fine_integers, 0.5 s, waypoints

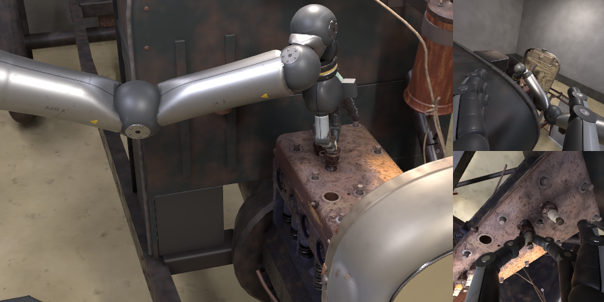R 741 -261 112, 21 1 -98, 58 80 13, 10, tips 0 -14 144, 23 83 143, 0 14 147, -23 83 144. L 465 34 484, 54 -84 -11, -82 -55 16, 126, tips 0 76 145, 23 -74 147, 0 -74 147, -23 -74 147. Camera 291 -1276 782, 20 82 -53, 97 -25 -1
74085,-26084,11175,9225,27914,1127,982,0,-1386,14372,2303,8295,14309,0,1366,14669,-2303,8307,14373,46518,3416,48429,17454,-7751,14314,12610,0,7575,14485,2303,-7410,14652,0,-7410,14652,-2303,-7410,14652

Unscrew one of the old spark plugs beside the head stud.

73983,-25995,11151,22505,19808,2397,1882,0,-1796,14356,2303,8735,14076,0,1841,14652,-2303,8664,14133,46500,3463,48438,17451,-7760,14317,12610,0,7576,14485,2303,-7410,14652,0,-7410,14652,-2303,-7410,14652
